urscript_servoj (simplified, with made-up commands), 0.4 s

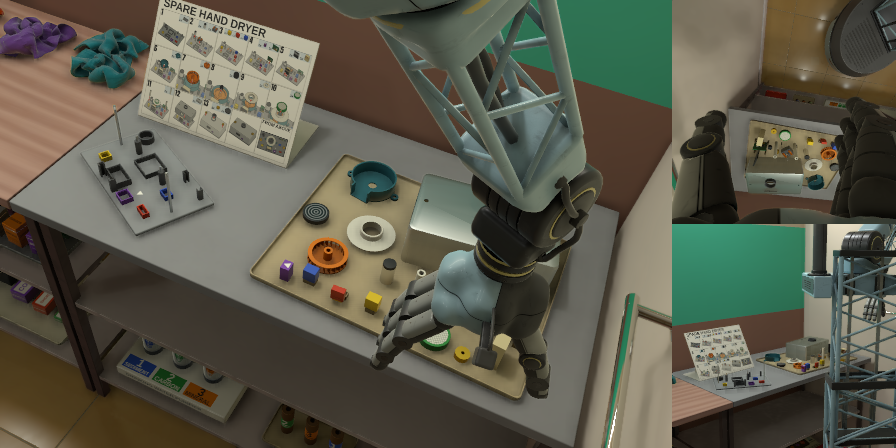R joints 49 56 32 100 -46 38 -125, 672 -289 1182, 0 0 -100, -71 70 0, 152, tips 0 -92 176, 30 90 178, 0 90 178, -30 90 178. Torso joints 919. Base. Camera 301 -564 1823, 37 59 -72, 89 -45 9
servoj([0.8477, 0.9851, 0.5603, 1.7428, -0.8085, 0.6618, -2.1900])
rq_move(0)
set_thumb([0.000, -0.092, 0.176])
set_index([0.030, 0.090, 0.178])
set_middle([0.000, 0.090, 0.178])
set_ring([-0.030, 0.090, 0.178])
set_torso([0.919])
set_base([0.000, 0.000, 0.0000])

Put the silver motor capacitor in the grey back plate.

servoj([0.8304, 0.9848, 0.5629, 1.7437, -0.8095, 0.6632, -2.1848])
set_base([0.000, 0.000, -0.0088])
